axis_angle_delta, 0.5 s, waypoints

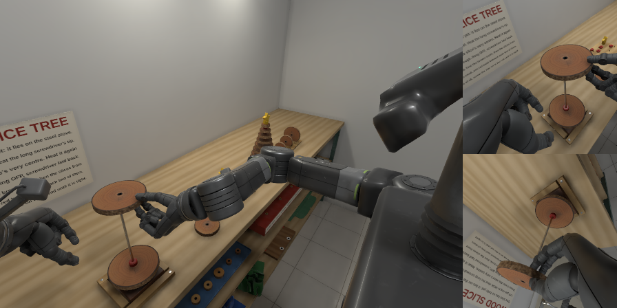R 521 71 291, 96 25 9, 8 6 -100, 8, tips 15 34 125, 25 57 125, 6 58 125, -10 43 56, -22 42 51. L 521 222 278, -16 -37 -91, -91 41 0, 21, tips 15 -22 125, 16 -72 126, 6 -43 74, -10 -40 66, -22 -39 60. Base. Camera 101 299 646, 52 -72 -46, -80 -60 2

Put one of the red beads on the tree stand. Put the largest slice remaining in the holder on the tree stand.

right position: -0.1 1.2 -0.8; rotation: 0.13 -0.99 0.04 0.7; gripper: 0.0; thumb: 0.5 2.1 -0.8; index: -0.3 -1.3 -0.5; middle: 0.0 -0.7 -0.3; ring: 0.0 0.0 0.0; little: 0.0 0.0 0.0
left position: -1.5 2.8 4.6; rotation: 0.04 0.15 -0.99 3.0; thumb: 0.0 0.0 0.0; index: 0.0 0.0 0.0; middle: 0.0 0.0 0.0; ring: 0.0 0.0 -0.1; little: 0.0 0.0 0.0
base: 0.0 0.0 0.0
